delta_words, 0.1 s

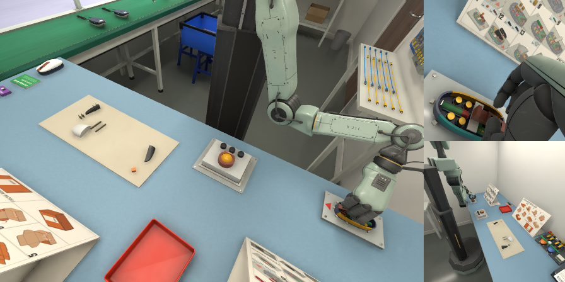R 515 569 233, 1 100 -1, -58 0 -81, 8, tips 22 37 128, 24 75 130, 8 52 89, -13 48 79. Base. Camera 621, 9 76 64, 99 -11 0

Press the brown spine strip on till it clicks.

R up 2 away 1 tipaway 0 close 5t500504501i500496501m500500500r500500500 B500500500
